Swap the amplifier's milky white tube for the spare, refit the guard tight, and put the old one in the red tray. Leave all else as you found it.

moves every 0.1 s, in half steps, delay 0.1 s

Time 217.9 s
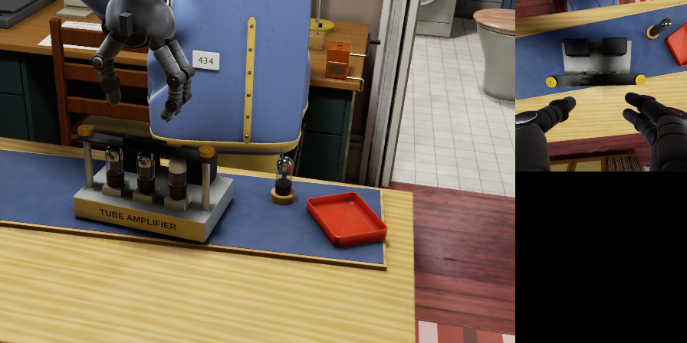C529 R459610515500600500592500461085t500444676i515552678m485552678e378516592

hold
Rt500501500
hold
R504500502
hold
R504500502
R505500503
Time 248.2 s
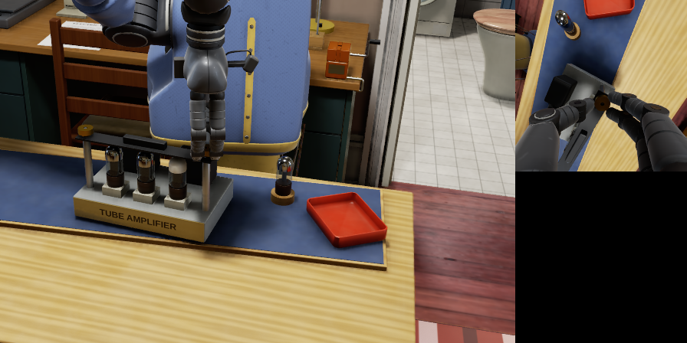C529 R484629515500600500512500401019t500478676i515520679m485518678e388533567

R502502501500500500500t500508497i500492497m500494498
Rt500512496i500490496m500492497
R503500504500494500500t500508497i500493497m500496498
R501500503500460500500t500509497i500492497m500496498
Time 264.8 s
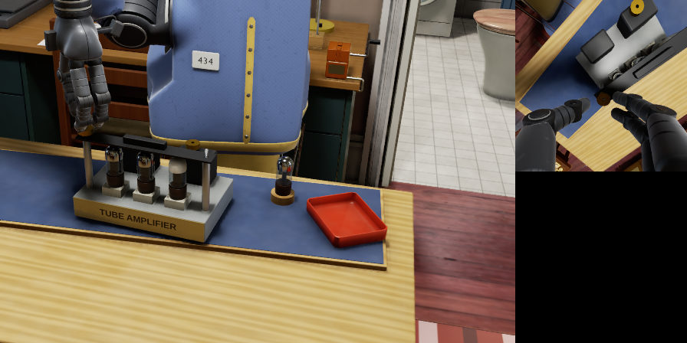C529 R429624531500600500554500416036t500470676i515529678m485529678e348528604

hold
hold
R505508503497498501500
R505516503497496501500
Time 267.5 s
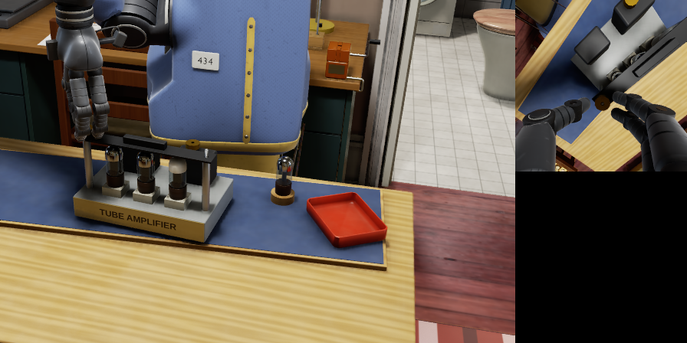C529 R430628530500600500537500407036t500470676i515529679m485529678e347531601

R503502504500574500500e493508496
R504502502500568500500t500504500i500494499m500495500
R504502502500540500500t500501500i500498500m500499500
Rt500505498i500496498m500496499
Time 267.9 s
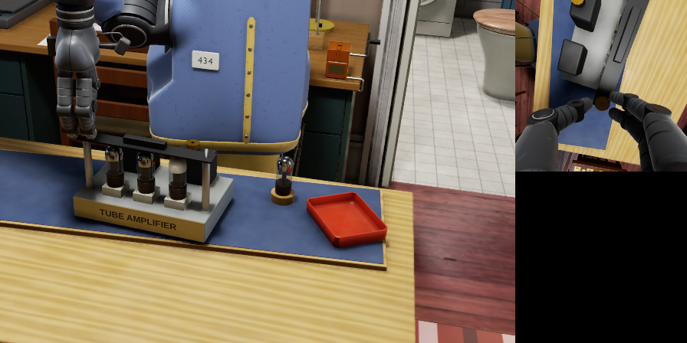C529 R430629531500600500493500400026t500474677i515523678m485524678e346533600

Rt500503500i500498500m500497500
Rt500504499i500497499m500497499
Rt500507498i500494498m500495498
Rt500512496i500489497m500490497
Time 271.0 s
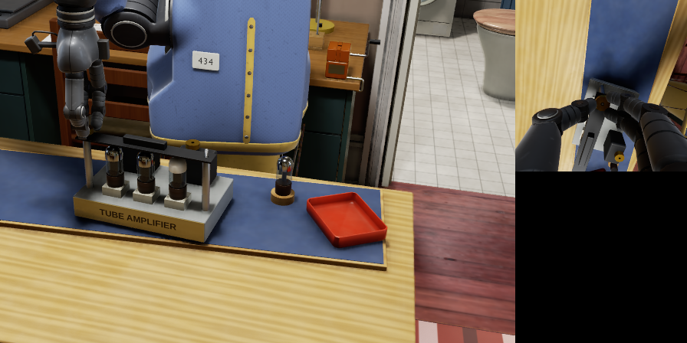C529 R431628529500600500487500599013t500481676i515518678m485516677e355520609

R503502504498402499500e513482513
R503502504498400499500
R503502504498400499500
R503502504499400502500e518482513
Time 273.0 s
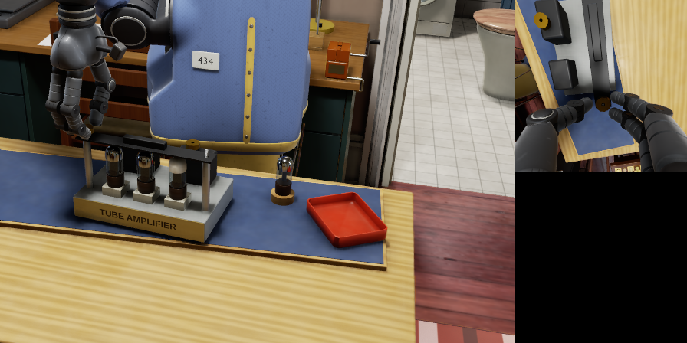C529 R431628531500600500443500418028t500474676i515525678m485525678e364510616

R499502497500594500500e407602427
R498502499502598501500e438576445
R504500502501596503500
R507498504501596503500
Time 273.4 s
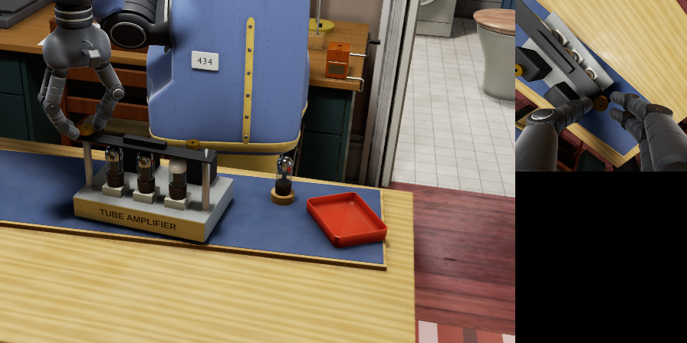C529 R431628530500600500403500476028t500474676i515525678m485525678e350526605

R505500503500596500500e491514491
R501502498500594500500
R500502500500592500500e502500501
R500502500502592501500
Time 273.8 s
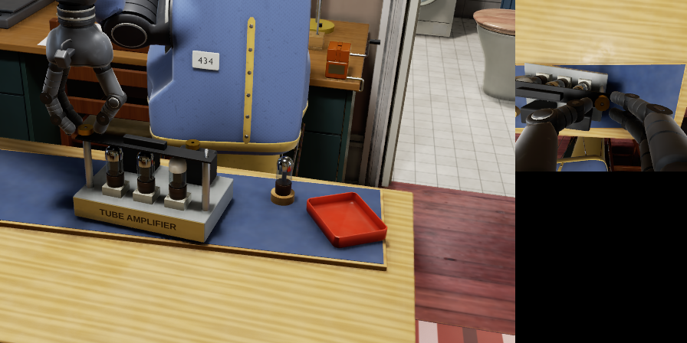C529 R431628530500600500407500537028t500474676i515525678m485525678e349528603

R502498501500594500500e496504498
R500502500500596500500
R501500503500596500500
R501500503502594501500e494510495
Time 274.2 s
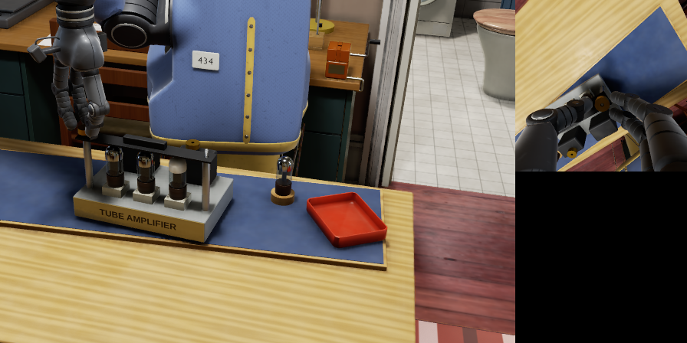C529 R430628530500600500461500592028t500474676i515525678m485525678e347530602

R500500500502594501500
R502500501500596500500e494510495
R501502503500596500500
R498500504500596500500e493510496
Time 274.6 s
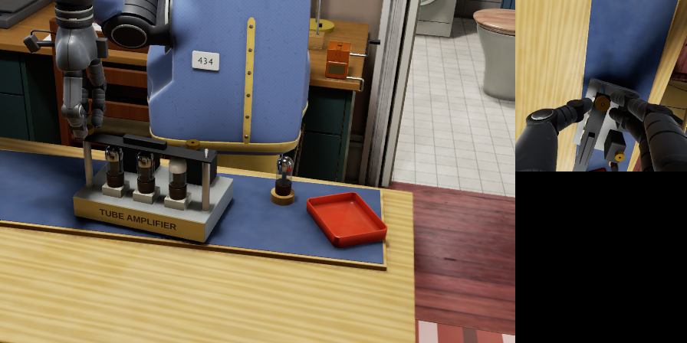C529 R430628530500600500523500597028t500474676i515525678m485525678e346532600

R499500502502596501500
R501500503502596501500
R501502503500596500500e494510495
R501502503499596502500
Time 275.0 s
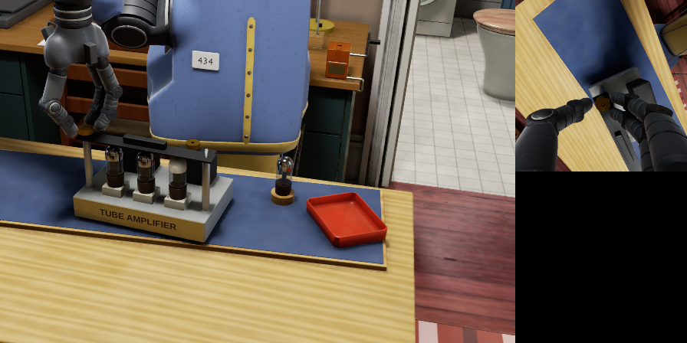C529 R430628530500600500586500551028t500474676i515525678m485525678e345535599

R502500505500594500500e495508497
R504500506500592500500e504490511
R502500505500590500500e510480516
R503500504500592500500
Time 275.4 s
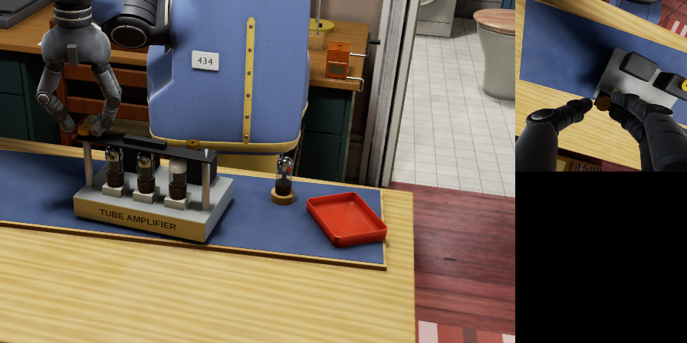C529 R430628530500600500599500484028t500474676i515525678m485525678e345533600

R503502504500596500500e495508497
R501502503502596501500
R503500504500594500500e495508497
R504502504500594500500
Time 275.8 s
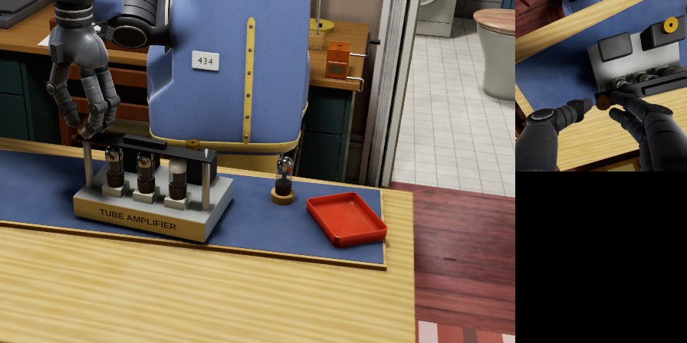C529 R430628530500600500571500429028t500474676i515525678m485525678e345535599

R504502504500592500500t500501500i500498500m500499500e503492508
R505504503500594500500t500504500i500495500m500496500e508480515
R505502503500594500500i500495500
R504502502500574500500t500504500i500495499m500496500e494506499
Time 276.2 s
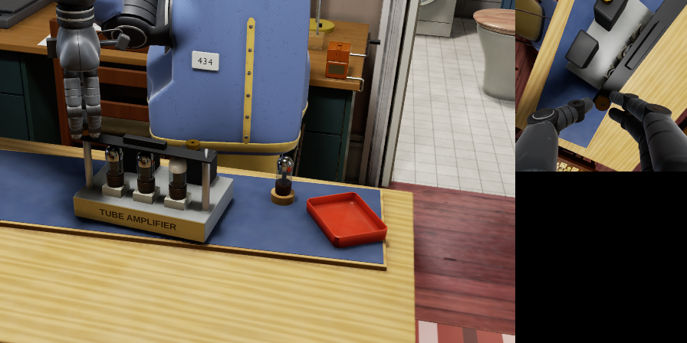C529 R430628531500600500509500400022t500477676i515521678m485522678e346534600

R502504501500536500500t500504500i500495499m500496500
Rt500499500i500496500m500496500
R503500504500500500500i500501500m500496500
Rt500505499i500497499m500498499
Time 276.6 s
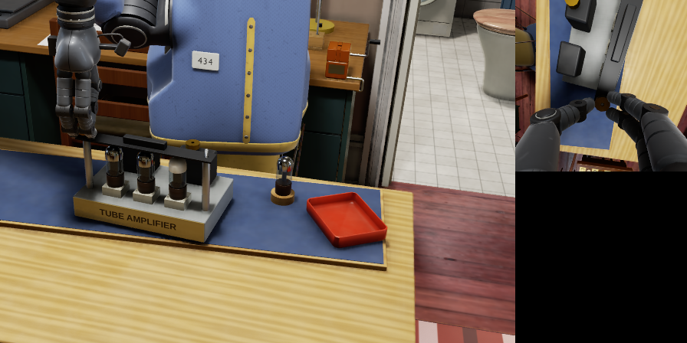C529 R430629531500600500492500400020t500477676i515520678m485519678e345534599

R501502503500478500500t500511496i500492497m500494497
R501500503500442500500e498494508
R501500503498416499500t500510497i500492497m500494498
R499500502498406499500t500511497i500490497m500493498e503488513
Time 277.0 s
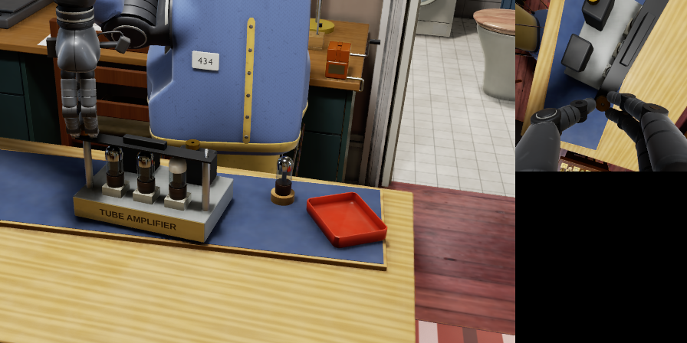C529 R430629531500600500537500407016t500480676i515519678m485518677e345534600

R499500502500404500500t500512496i500489496m500492497
R502500501499406502500t500512495m500491497e509486509
R502500501500406500500t500513495i500487496m500489497
R502500501500406500500m500490497e505488512
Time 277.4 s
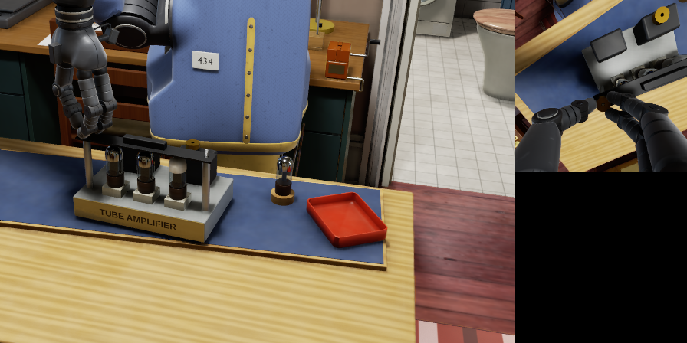C529 R430629530500600500589500454015t500481676i515518678m485518677e347531602

R502500501498404499500
R502500501498406499500e506486510
R502500501500406500500
R504500502499404502500e511484510
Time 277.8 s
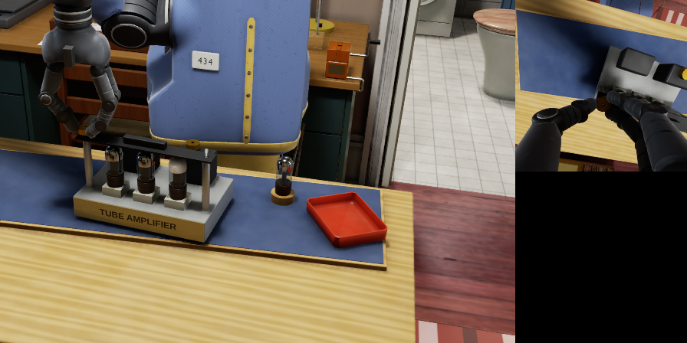C529 R430629530500600500597500523014t500481676i515518678m485518677e348528604

R502502501499404502500
R504500502500406500500e510484512
R504500502500404500500
R503500504498402499500e507486513
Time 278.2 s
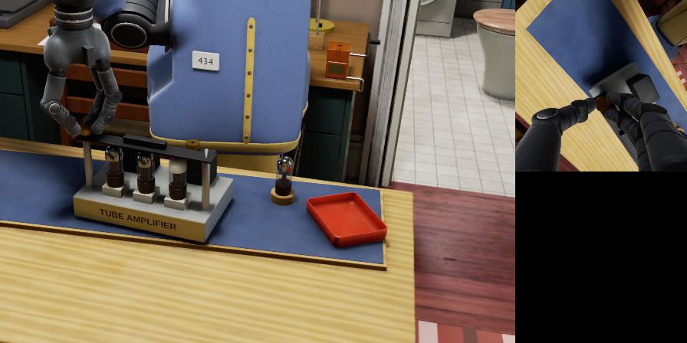C529 R430628530500600500565500576014t500481676i515518678m485517677e351525605

R504500502498400499500
R503502504500400500500e512484513
R503502504499402502500
R503500504498402499500e512484513
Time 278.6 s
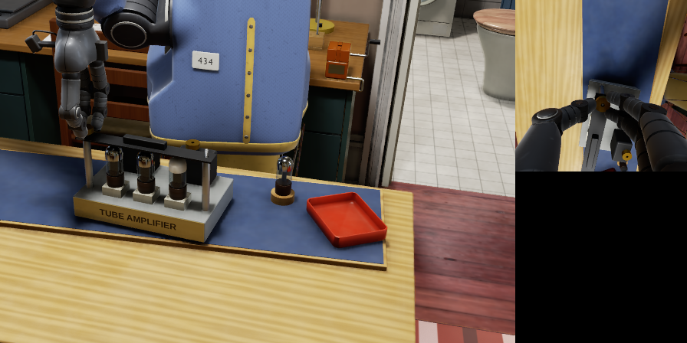C529 R431628529500600500497500600014t500481676i515518678m485517677e354522607

R503502504500400500500
R503502504500400500500e513482513
R503500504500402500500
R502500505498402499500
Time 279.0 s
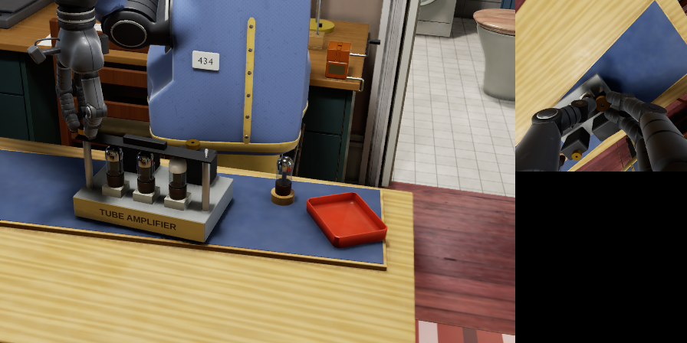C529 R431628530500600500430500572014t500481676i515518678m485517677e357518610

R502502505498400499500e512482517
R502502505500402500500
R503500504499402502500
R501502503498400499500e514482516
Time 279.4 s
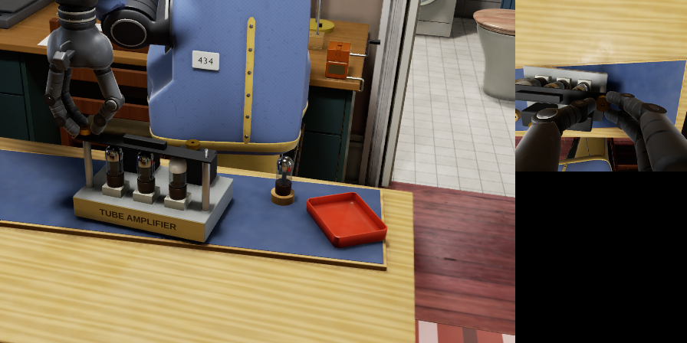C529 R431628530500600500400500506014t500480676i515517678m485517677e360514612

R500502504498400499500
R500500504500400500500
R501500503500400500500t500507498i500494498m500496499e519482516
R501500503500402500500t500499500i500499500m500499500
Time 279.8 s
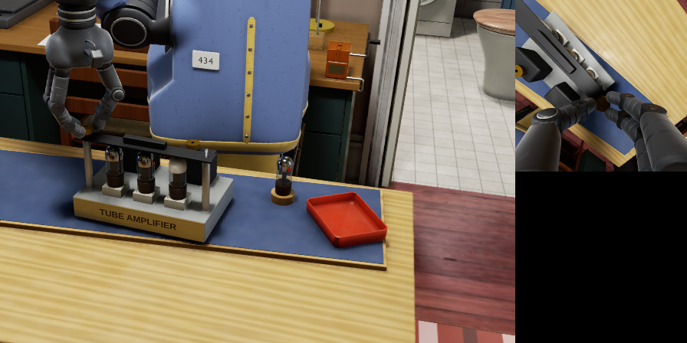C529 R431628530500600500423500437015t500480676i515517678m485517677e363511616

R500498504498420499500t500499500i500502500m500502500
R501500503500458500500t500497500i500502500m500503500
Rt500497500i500503500m500504500
R504500502t500495500i500506500m500506500
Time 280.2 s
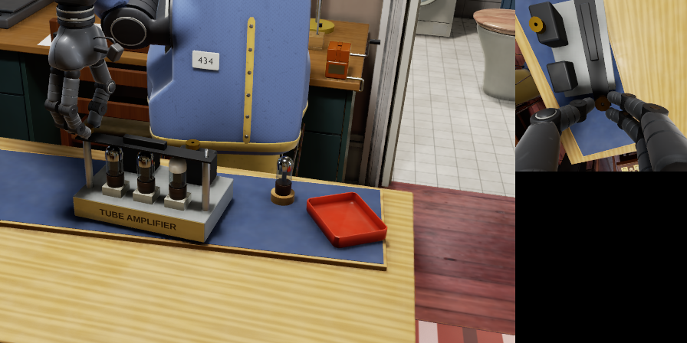C529 R430628531500600501451501413022t500476677i515521679m485520678e365509617

Rt500497500i500506499m500506500
Ri500504500
R504500502499504502500i500501500m500501500
R504500502499536502500e459538475
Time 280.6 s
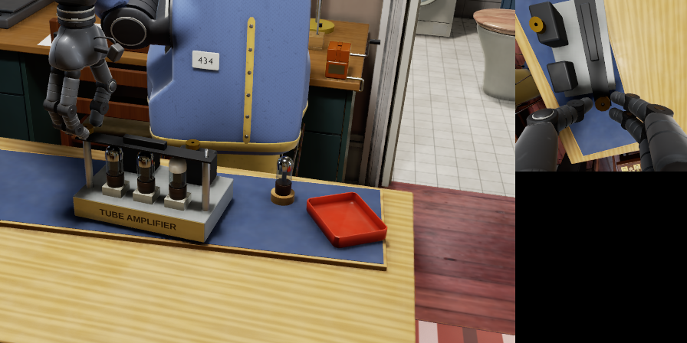C529 R431628531499600500447500415029t500474677i515525678m485525678e365509617

R504500502500576500500e424574451
R498502499501596498500
R500502500500600500500
R505498503499598502500
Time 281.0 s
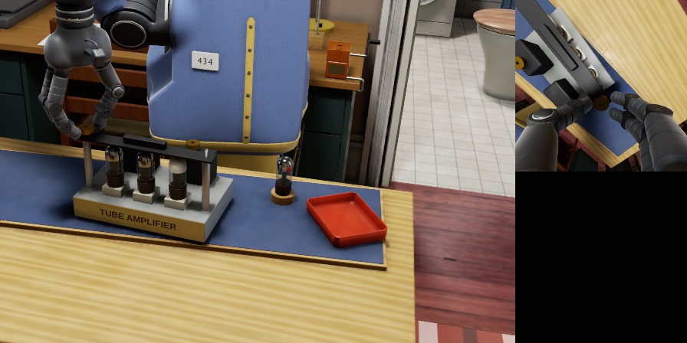C529 R430628530501600500408500461028t500474677i515525678m485525678e354520609

R505498503501598503500
R503502499502600501500e488516487
R501504498500600500500
R500500500500598500500e487514494
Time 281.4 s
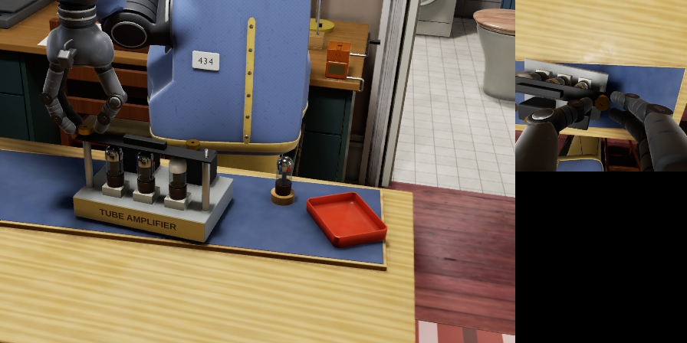C529 R431628530500600500406500533028t500474677i515525678m485525678e352524606

R499500502500598500500
R502500501500600500500e491512491
R500502500502600501500
R502500501500598500500e490512493
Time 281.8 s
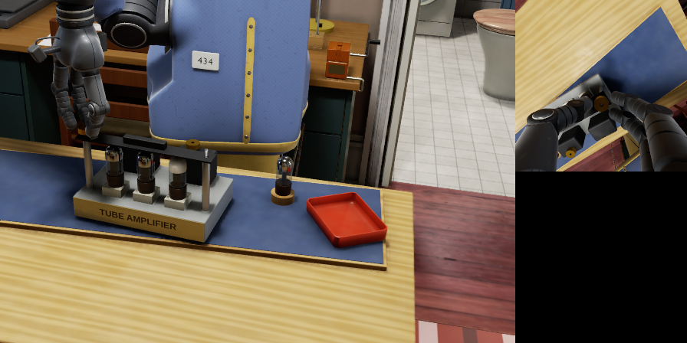C529 R430628530500600500461500592028t500474677i515525678m485525678e350527604

R499502502500598500500
R498500504500598500500e491512496
R501500503502598501500
R501500503502598501500e495510493
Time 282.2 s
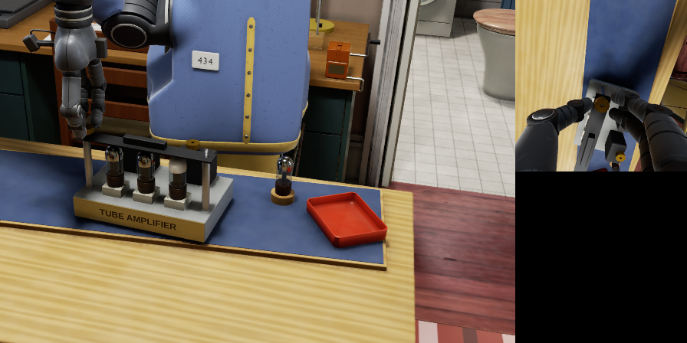C529 R430628530500600500524500597028t500474677i515525678m485525678e348530602

R501502503500598500500
R501500503500596500500e491512496
R500500504500594500500
R500500504500594500500e493510496
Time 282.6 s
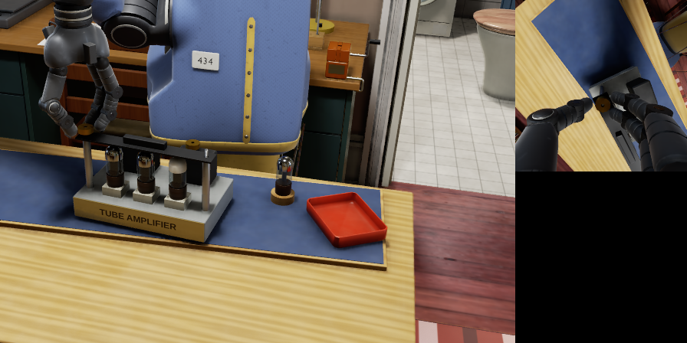C529 R430628530500600500582500557028t500474677i515525678m485525678e346533601

R503502504502594501500
R503502504502596501500e496510494
R503502504500596500500
R502498505500594500500e492508498
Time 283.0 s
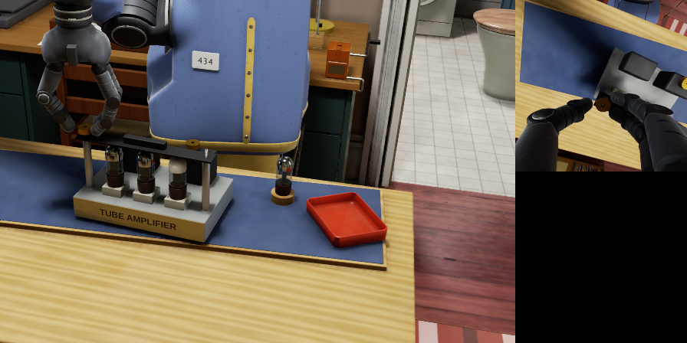C529 R430628530500600500599500489028t500474677i515525678m485525678e344535599

R503500504500594500500e497502501
R504502504500592500500e507482513
R504502504500590500500e507484513
R504498504500592500500
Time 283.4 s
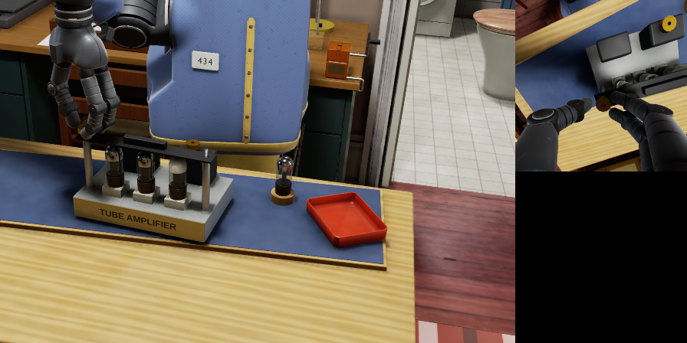C529 R430628531500600500570500428028t500474677i515525678m485525678e345533601

R503504504500594500500t500503500i500497500m500498501e494512495
R502506501500594500500t500505500i500495500m500496501
R504504502500594500500t500505500i500495500m500495500e494510495
R504502502500570500500t500505500i500494500m500494500
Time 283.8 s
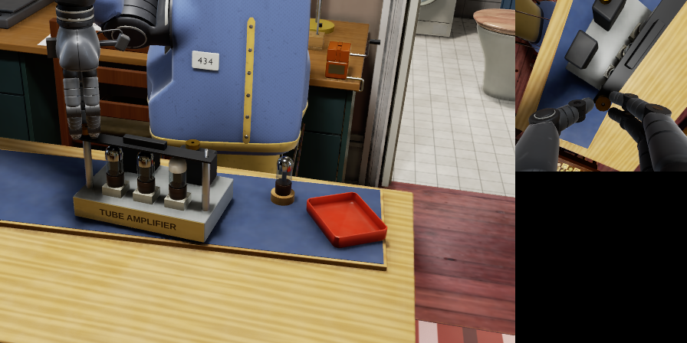C529 R430629531500600500507500400021t500478677i515521678m485521679e344536599

R503500504500532500500t500501500i500499500m500499500
R503500504t500505498i500496498m500496498
Rt500510496i500492497m500493497
Rt500512495i500490496m500492497
R504500502500476500500t500509496i500491497m500494498e511474519
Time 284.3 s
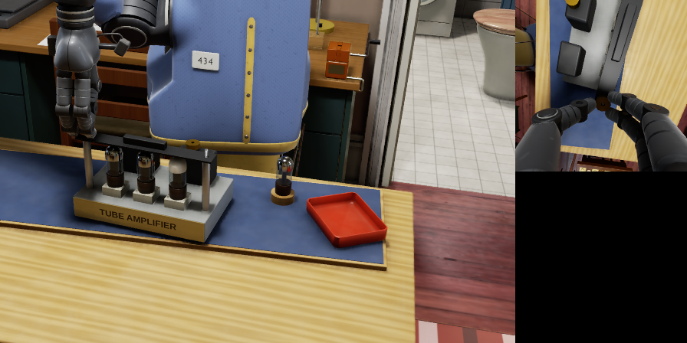C529 R430629531500600500493500400015t500481676i515520678m485517677e344536598

R502500501500438500500t500509497e519460529
R501498503500414500500
R501498503500406500500t500510496i500490497m500493498e504486513
R502500501500404500500t500512495i500488496m500491497
